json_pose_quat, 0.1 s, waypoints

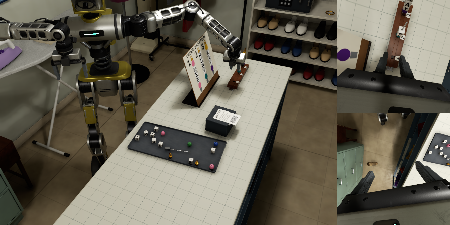R 357 -69 332, 0 0 -100, 0 100 0, 110. L 36 736 113, -36 19 -91, 46 89 0, 30. Base. Camera 1580 311 1113, -77 2 -64, 6 100 -4
{"right": {"position": [0.357, -0.069, 0.332], "rotation": [0.000, 0.000, 1.000, 0.000], "gripper": 0.110}, "left": {"position": [0.036, 0.736, 0.113], "rotation": [0.203, -0.234, -0.949, -0.052], "gripper": 0.030}, "base": [0.000, 0.000, 0.000]}

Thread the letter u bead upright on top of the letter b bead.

{"left": {"position": [0.094, 0.686, 0.104], "rotation": [0.151, -0.277, -0.948, -0.043], "gripper": 0.026}}
